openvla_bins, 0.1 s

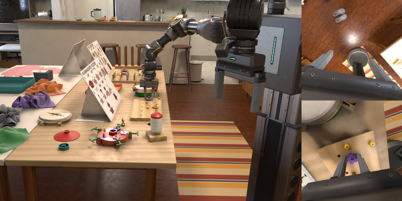R -11 -16 1874, -1 95 32, 99 5 -10, 32. L 212 -1 754, -2 95 31, -52 -27 81, 110. Base. Camera 597, 2 -95 -31

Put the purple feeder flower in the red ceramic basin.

127 121 121 127 129 128 0 128 128 128 128 128 128 255 128 128 128
